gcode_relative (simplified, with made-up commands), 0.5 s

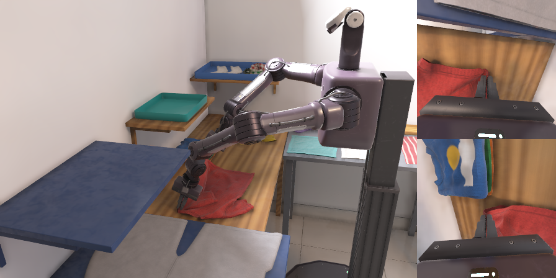R 652 -160 864, 52 0 -86, -86 0 -52, 2. L 657 218 806, 36 0 -93, 93 0 36, 3. Base. Camera 161 1365 1624, 28 -88 -39, -96 -29 -3

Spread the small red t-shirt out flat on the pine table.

T1 G91 G1 X2.9 Y-0.6 Z-6.3 A0.0 B-0.4 C0.0 S0.0
T2 G91 G1 X4.9 Y-0.5 Z-4.0 A0.0 B-0.3 C-0.1 S2.0
